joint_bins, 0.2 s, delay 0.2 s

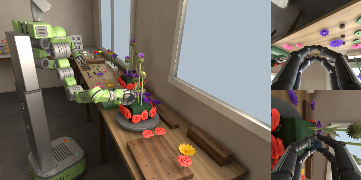R joints 92 13 32 69 108 -112 -29, 300 -707 1038, 94 -14 -31, 30 -4 95, 4, tips 18 -8 146, 18 13 146, -18 9 146, -18 -7 146. L joints 30 -10 66 73 114 -162 -72, 506 270 1012, 34 -48 -81, 76 64 -5, 0, tips 19 8 146, 18 -5 146, -18 -6 146, -18 7 146. Torso joints 693. Base. Camera -406 -1426 1530, 66 64 -40, 71 -70 4

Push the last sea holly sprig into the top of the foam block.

125 131 139 127 118 103 153 21 128 125 128 128 130 129 128 130 128 128 125 128 128 128 128 128 128 128 128 0 128 128 128 128 128 128 128 128 128 128 128 128 128 128 128 128
